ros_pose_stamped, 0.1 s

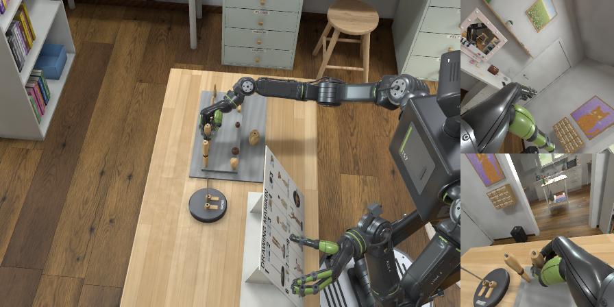R 637 -381 116, 30 76 -57, 92 -38 -3, 0, tips 16 41 122, 17 54 124, 6 41 71, -10 43 56, -22 42 51. L 555 304 486, 98 -22 2, -22 -97 -9, 96, tips 15 12 123, 21 -106 124, 4 -106 125, -13 -107 122, -28 -104 102. Base. Camera 839 824 1599, -14 -60 -79, -98 20 3
right_pose: {position: {x: 0.6367, y: -0.3805, z: 0.1160}, orientation: {x: -0.740, y: -0.489, z: -0.377, w: 0.266}}
right_gripper: {position: 0.0000}
right_thumb: {thumb_x: 0.0155, thumb_y: 0.0408, thumb_z: 0.1224}
right_index: {index_x: 0.0170, index_y: 0.0540, index_z: 0.1237}
right_middle: {middle_x: 0.0062, middle_y: 0.0414, middle_z: 0.0713}
right_ring: {ring_x: -0.0102, ring_y: 0.0431, ring_z: 0.0560}
right_little: {little_x: -0.0218, little_y: 0.0419, little_z: 0.0508}
left_pose: {position: {x: 0.5552, y: 0.3035, z: 0.4858}, orientation: {x: 0.691, y: -0.110, z: 0.713, w: 0.046}}
left_gripper: {position: 0.0960}
left_thumb: {thumb_x: 0.0150, thumb_y: 0.0120, thumb_z: 0.1231}
left_index: {index_x: 0.0211, index_y: -0.1057, index_z: 0.1242}
left_middle: {middle_x: 0.0040, middle_y: -0.1062, middle_z: 0.1253}
left_ring: {ring_x: -0.0126, ring_y: -0.1069, ring_z: 0.1215}
left_little: {little_x: -0.0281, little_y: -0.1044, little_z: 0.1022}
base: {forward: 0.0000, left: 0.0000, turn_left: 0.000}

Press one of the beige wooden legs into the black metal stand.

right_pose: {position: {x: 0.6371, y: -0.3802, z: 0.1135}, orientation: {x: -0.740, y: -0.489, z: -0.377, w: 0.266}}
right_gripper: {position: 0.0002}
right_thumb: {thumb_x: 0.0159, thumb_y: 0.0445, thumb_z: 0.1211}
right_index: {index_x: 0.0176, index_y: 0.0493, index_z: 0.1222}
right_middle: {middle_x: 0.0061, middle_y: 0.0420, middle_z: 0.0737}
right_ring: {ring_x: -0.0106, ring_y: 0.0426, ring_z: 0.0556}
right_little: {little_x: -0.0214, little_y: 0.0418, little_z: 0.0508}
left_pose: {position: {x: 0.5551, y: 0.3035, z: 0.4859}, orientation: {x: 0.691, y: -0.110, z: 0.713, w: 0.047}}
base: {forward: 0.0000, left: 0.0001, turn_left: 0.000}
